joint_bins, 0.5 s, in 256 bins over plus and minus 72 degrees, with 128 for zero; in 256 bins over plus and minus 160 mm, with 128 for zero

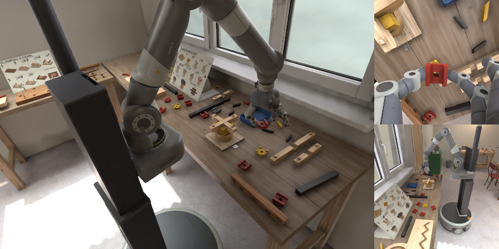R joints 23 25 2 115 -6 43 2, 531 -161 165, 8 4 -100, 78 -62 3, 36, tips 0 -31 175, 30 94 176, 0 28 177, -30 94 176. Torso joints 793. Base. Camera -184 -590 754, 47 66 -58, 76 -64 -11

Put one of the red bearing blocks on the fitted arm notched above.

124 115 141 148 126 122 106 35 128 128 128 128 128 128 128 128 128 128 128 128 128 128 128 128
